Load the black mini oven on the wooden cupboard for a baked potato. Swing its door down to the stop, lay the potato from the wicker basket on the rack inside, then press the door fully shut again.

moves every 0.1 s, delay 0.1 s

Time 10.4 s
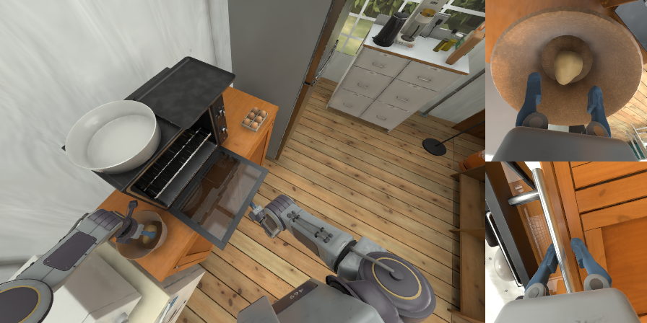C563 R504704301437508577508600496016e530632271 L401681259499600492598500482072e414580224

L500535500
L500527500
L501520500
L500511499
L500505500
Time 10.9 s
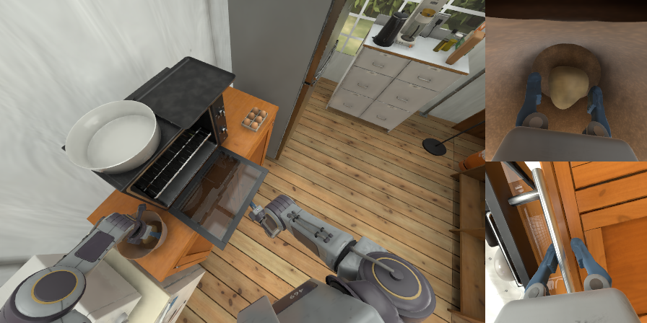C563 R504704301437508577508600496016e530632271 L401695259499600493598500481072e416593227

hold
hold
hold
L500500500500500500468
hold
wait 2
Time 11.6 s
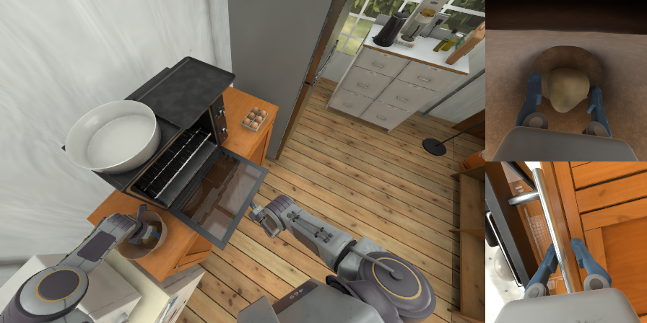C563 R504704301437508577508600496016e530632271 L401695259499600493598500481068e416593227

hold
L500500499
hold
hold
L500494500
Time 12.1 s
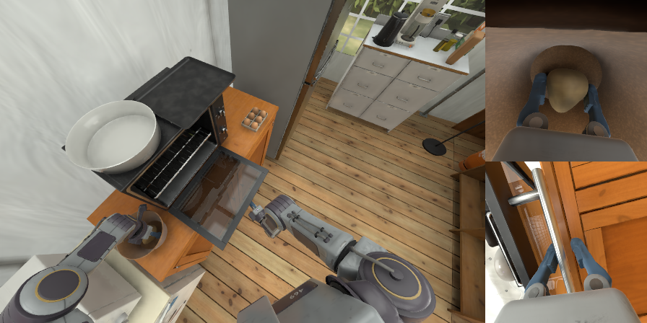C563 R504704301437508577508600496016e530632271 L401695259499600493598500481056e416593227

L500484500
L500471500
L500461499
L500450500
L500441500
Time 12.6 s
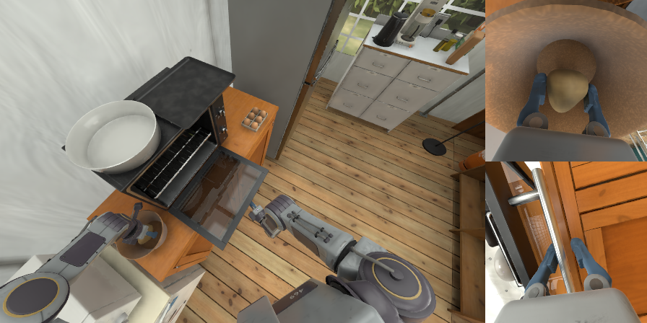C563 R504704301437508577508600496016e530632271 L401685259498600494598500481056e415586226

L506440502503497500500e497456479
L516446505508493502500e495461474
L525460508513490503500
L531473510516488503500
L532484512518487503500
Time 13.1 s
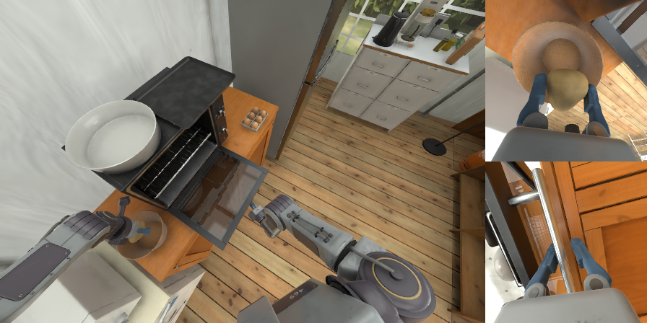C563 R504704301437508577508600496016e530632271 L406663261495600504599505489056e413568216

L533489513519487503500
L531491515519486504500
L530491517519486504500
L527491520518486504500
L525491523518487504500
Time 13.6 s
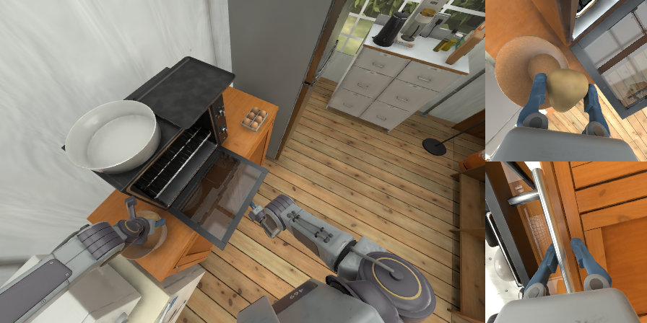C563 R503704301437508577508600496016e530632271 L420658267486594530599511513056e412564212

L523491526519487504500
L521491528519487504500
L519491530519487504500
L518491532519487504500
L518490534519487505500
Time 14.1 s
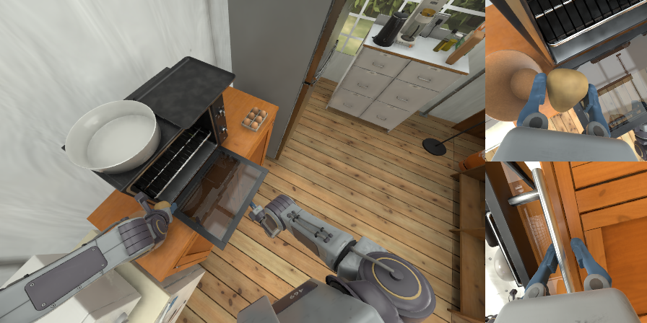C563 R504704301437508577508600496016e530632271 L430654281471580552592510537056e421565224

L517491535519486505500e532513534
L516491534518487504500
L514492532517488504500
L511492528514490504500
L509494523512492503500
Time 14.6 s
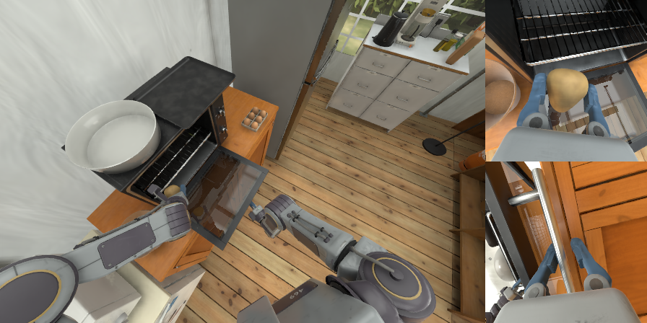C563 R504704301437508577508600496016e530632271 L436651294457564563584503554056e432569235

L506496516508494502500
hold
hold
hold
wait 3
L499499500
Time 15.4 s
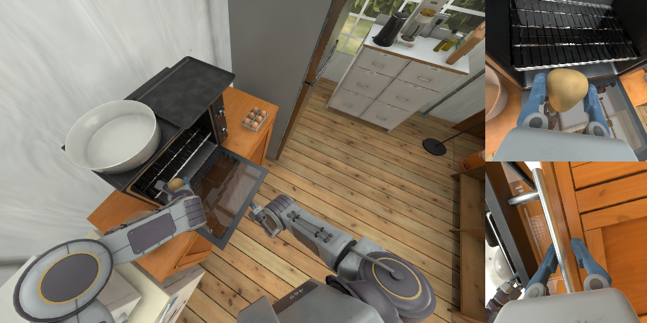C563 R504704301437508577508600496016e530632271 L438649299451557566580500560056e439573240

hold
L499500500
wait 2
L494500507
L488500516
L481501525
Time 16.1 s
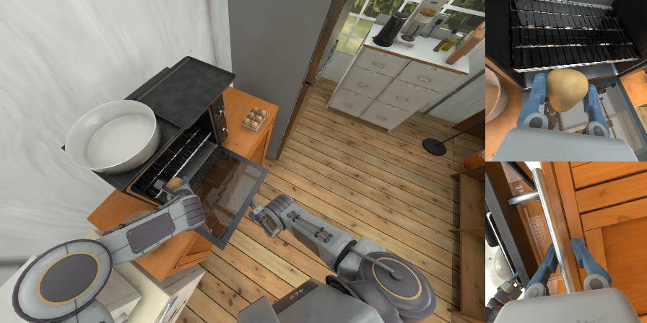C563 R504704301437508577508600496016e530632271 L437649301451558565580500560056e439573240

L478501530
L474501535
L471501539
L469502540
L471504539
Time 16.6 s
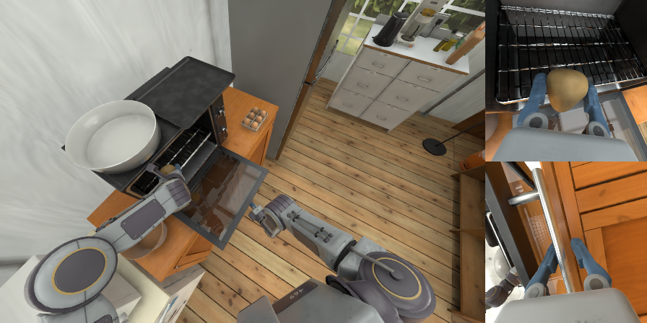C563 R504704301437508577508600496016e530632271 L426650315451558565580500560056e437576240

L474508534
L478512529
L482513523
L486513519
L490512514
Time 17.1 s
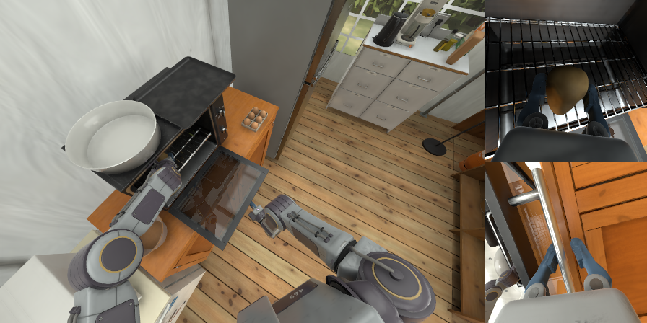C563 R504704301437508577508600496016e530632271 L416654329451558565580500560056e441587243

L493510510
L496506505
hold
hold
hold
L500502500500500500517
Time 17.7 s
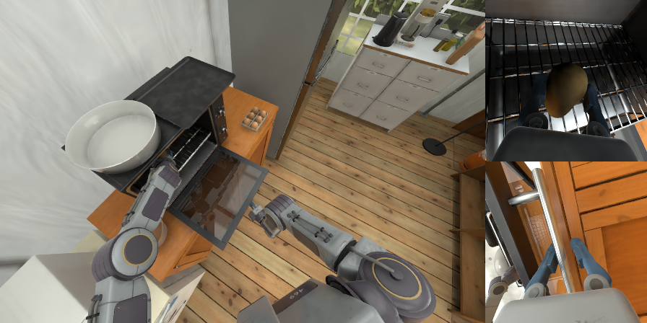C563 R504704301437508577508600496016e530632271 L413657332451558565580500560055e444595245

hold
hold
hold
hold
hold
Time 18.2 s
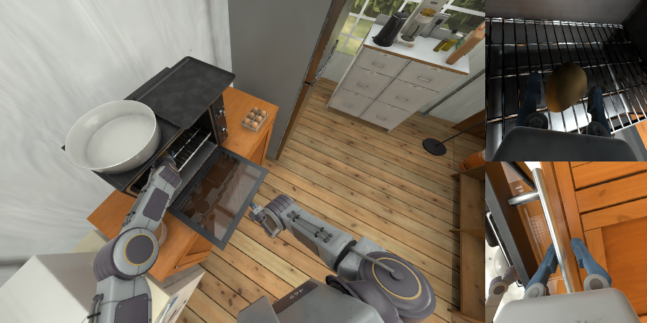C563 R504704301437508577508600496016e530632271 L413657332451558565580500560072e444595245

L502500496
L507499489
L515498480
L522496471
L528495462
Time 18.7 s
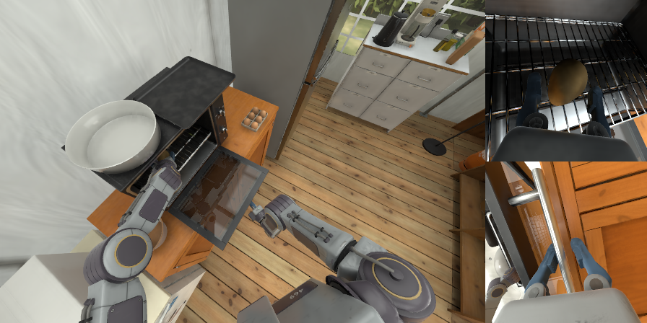C563 R504704301437508577508600496016e530632271 L416657328451558565580500560072e440588243

L534495454
L536495448e489474491
L534497443498500499500
L526499439495500497500
L516502436491500494500
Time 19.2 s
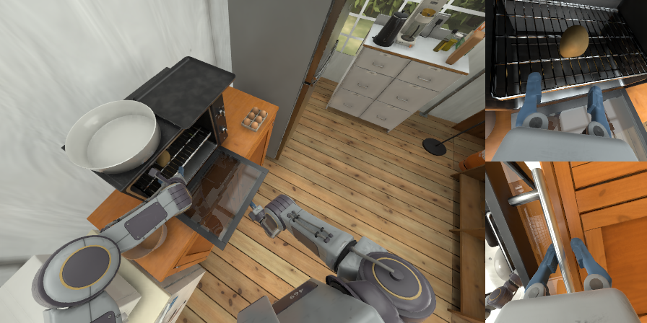C563 R503704301437508577508600496016e530632271 L429655309451558566580500560072e436578240

L503505434488499492500
L493508434486499490500
L485510434484499489500
L481511434483499488500e455490456
L481511436483499487500
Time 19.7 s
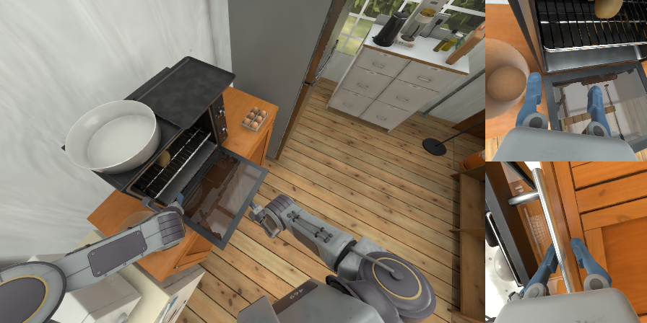C563 R504704301437508577508600496016e530632271 L431657281459573555580500560072e425570231

L483511441484500488500
L486509450486500490500
L489508459489500492500
L492505471492500494500
L495503483
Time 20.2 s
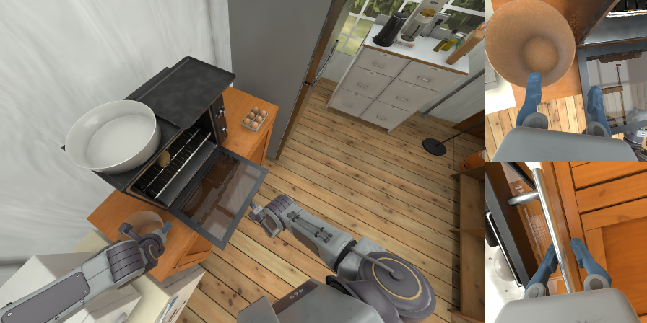C563 R504704301437508577508600496016e530632271 L424661257472588538580500560072e410568211

hold
hold
hold
R501494500498501498500
R502483500497501496500
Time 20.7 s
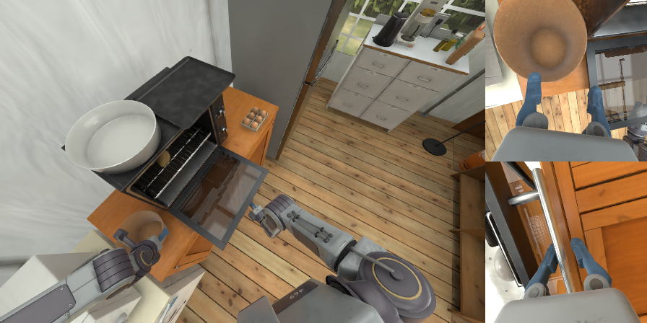C563 R504704301437508577508600496015e530632271 L423661253475590534580500560072e408568207

R502467501497500495500
R500456502497500494500
R497446504496500493500
R493439506495500491500e497431528
R489435508495500490500e505422525
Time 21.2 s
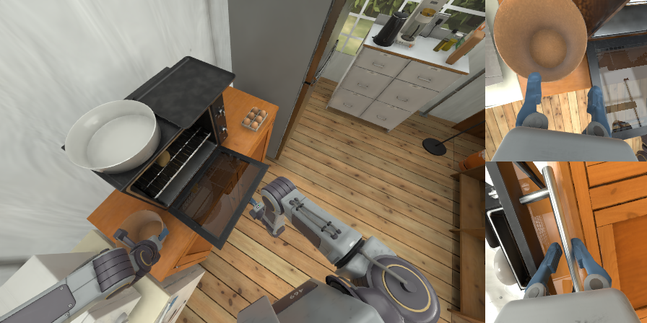C563 R504688301439519577517598489014e526616280 L423661253475590534580500560072e408568207

R485434510495500490500
R480436513495500490500
R476438515494500490500
R471441517494500490500
R466443518494499490500e561463516
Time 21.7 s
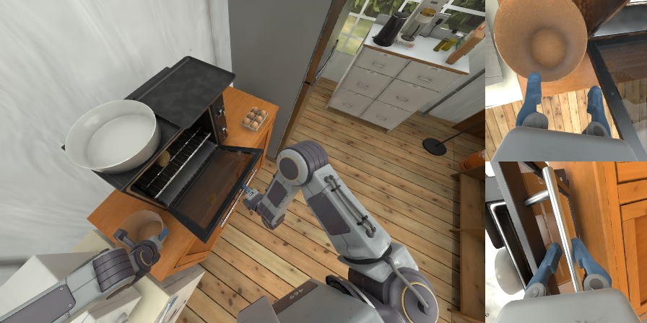C563 R497661306444535575532593480014e532583289 L423661253475590534580500560072e408568207

R462445521494498490500e552478511
R459446524494499490500
R457450527494500490500
R455456528494500490500
R453462529494500490500
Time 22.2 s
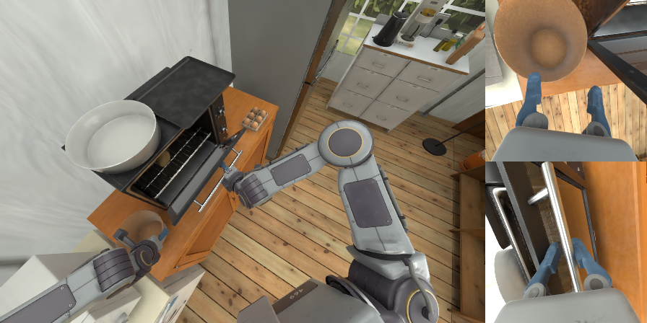C563 R480640316450550570546584472014e549572293 L423661253474590534580500560072e408568207

R451467530494500490500
R452472529494500491500
R455478526495500492500
R461485523496500493500
R467489519497499495500
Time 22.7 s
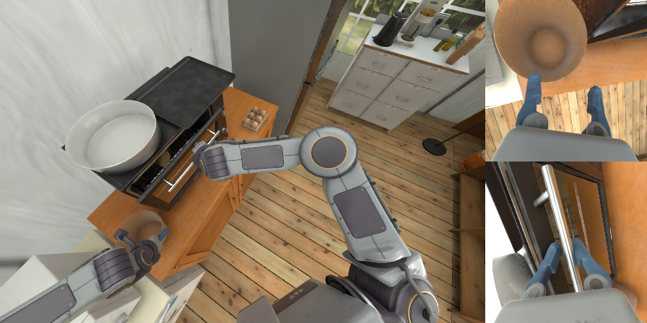C563 R460628328458563565557574465014e536567287 L423661253474590534580500560072e408568208

R476493514498499496500
R484497510
R491499505
R496499502500500500500
R498499502500500500500
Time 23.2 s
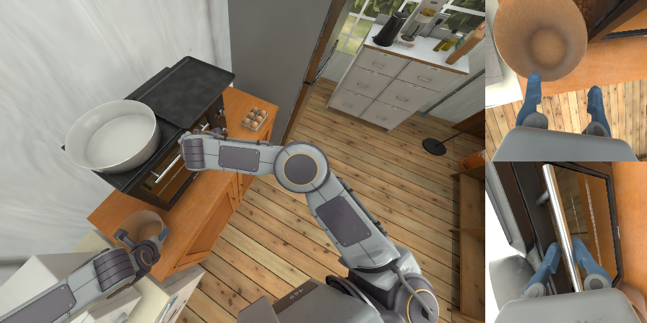C563 R451626333461567563561570463015e525571282 L423661253474590534580500560072e408568208

hold
hold
R502499499501500501518
R505499497
R507499496
R507499496
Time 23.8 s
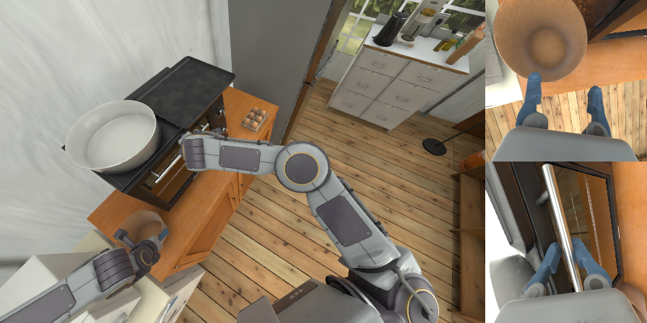C563 R452625332461567563561571463014e526570282 L422661253474590534580500560072e408568207

R506497495
R507493491
R510488485
R514484480
R518483475
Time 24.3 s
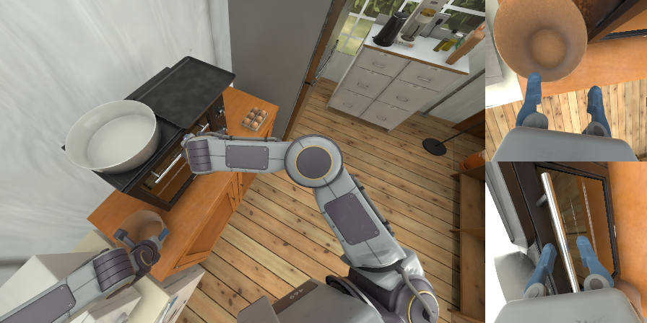C563 R455623329461567564560571463033e530567283 L423661253475590534580500560072e408568207

R521484472500500500500
R520487473
R517491478
R511495487
R505498494
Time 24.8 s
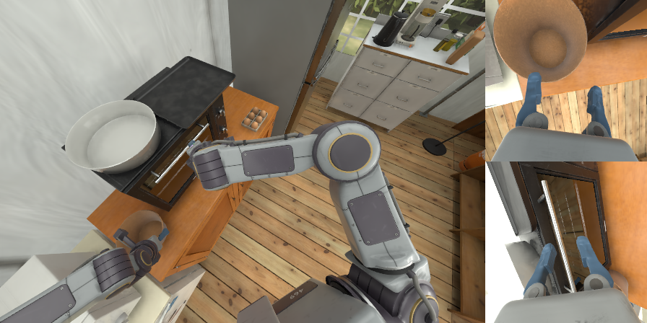C563 R463617318460566564560571464033e538559283 L423661253475591534580500560072e408568207

hold
hold
hold
hold
hold
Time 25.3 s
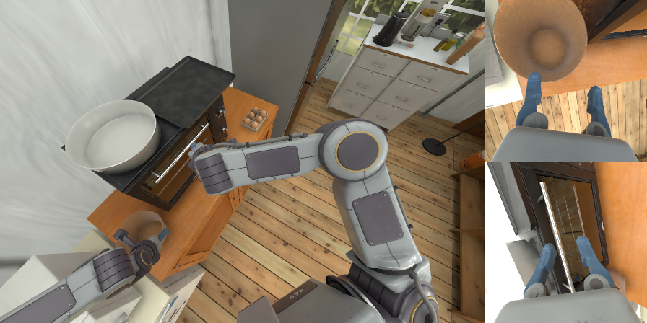C563 R465616316461566564560571463033e538558283 L423661253474590534580500560072e408568207

hold
hold
hold
hold
hold
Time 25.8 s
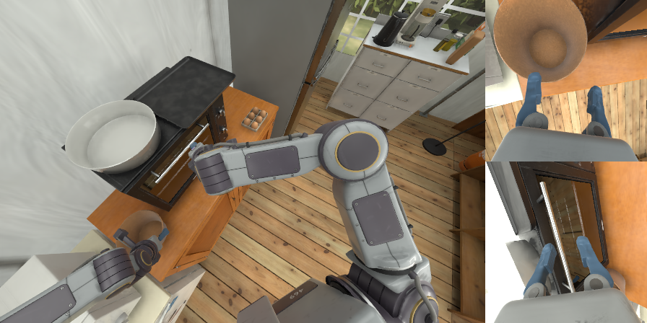C563 R465616316461566564560571463033e538558283 L423661253474590534580500560072e408568207

done
